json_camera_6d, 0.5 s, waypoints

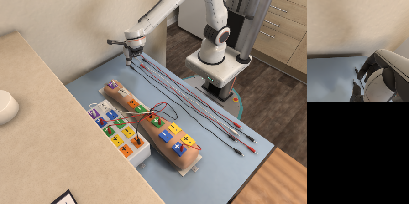R -145 -232 1177, -16 62 77, -3 -78 63, 8, tips 24 46 155, 25 88 157, 9 62 105, -14 57 94, -31 55 85. Base. Camera 860, -3 -62 -79
{"arm": {"position": [-0.145, -0.232, 1.177], "rotation": [-0.987, -0.075, -0.141, -0.031, -0.778, 0.627], "gripper": 0.008, "thumb": [0.024, 0.046, 0.155], "index": [0.025, 0.088, 0.157], "middle": [0.009, 0.062, 0.105], "ring": [-0.014, 0.057, 0.094], "little": [-0.031, 0.055, 0.085]}, "base": [0.000, 0.000, 0.000]}

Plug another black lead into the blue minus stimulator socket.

{"arm": {"position": [-0.143, -0.225, 1.197], "rotation": [-0.792, -0.581, 0.188, 0.589, -0.646, 0.485], "gripper": 0.008, "thumb": [0.024, 0.045, 0.155], "index": [0.025, 0.088, 0.157], "middle": [0.009, 0.062, 0.106], "ring": [-0.014, 0.057, 0.094], "little": [-0.030, 0.055, 0.084]}, "base": [0.000, 0.000, 0.000]}
